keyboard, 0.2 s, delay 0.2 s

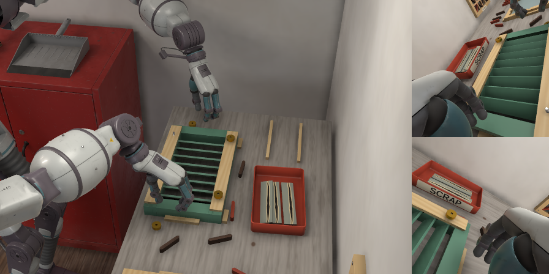R -104 1072 1058, 1 100 -1, 95 -1 -32, 42, tips 21 27 153, 34 89 154, 9 89 154. L -13 1072 1470, -1 100 0, -57 0 82, 42, tips 21 -27 153, 34 -90 155, 9 -89 155. Base. Camera 1167, 0 63 78, 100 1 0

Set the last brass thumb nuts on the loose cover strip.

R> a10 f12 s5 q2 L> a12 w12 q14
